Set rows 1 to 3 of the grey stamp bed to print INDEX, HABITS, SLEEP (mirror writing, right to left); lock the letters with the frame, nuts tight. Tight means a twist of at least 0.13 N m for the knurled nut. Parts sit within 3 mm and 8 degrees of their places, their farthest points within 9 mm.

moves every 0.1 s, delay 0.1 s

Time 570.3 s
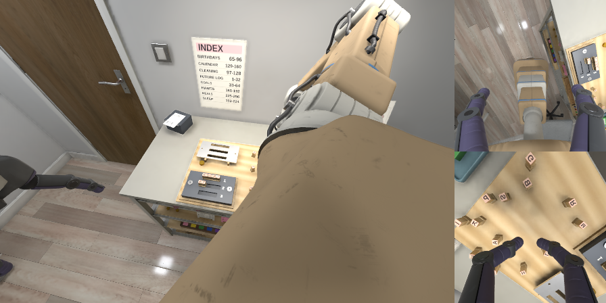C550 R553645356500600499413500450021t500481646i500518647e572522349 L427572271500600500550500586126t500575646i500426647e426493215 E440550

R554516531500529500500
R551518529501528500500
R547518527501526499500
R532513519501518499500
R518508510501510499500
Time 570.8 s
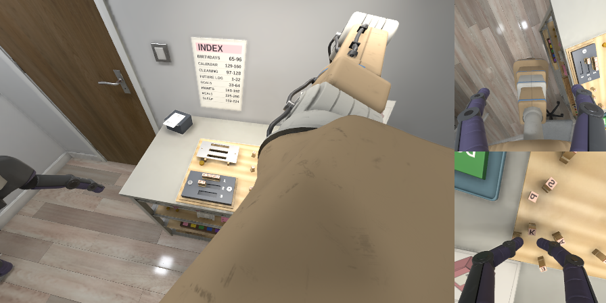C550 R581654372499600499400499501021t500481646i500518647e572531351 L426572271500600500550500586126t500575646i500426647e425493215 E440550

R507503503501504499500
hold
R500498499501500500500
hold
hold
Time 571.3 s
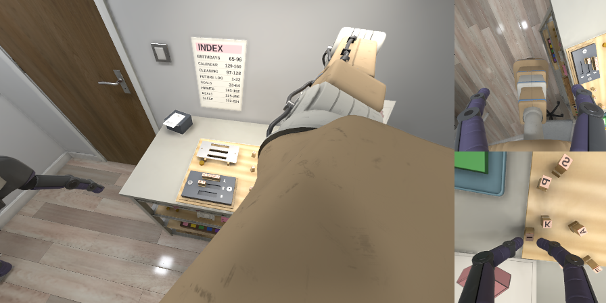C550 R586657375500600500401500511021t500481646i500518647e571536351 L426572271500600500550500586126t500575646i500426647e425493215 E440550

R501502498
R501505498
R500507498
R500508498
R501507498
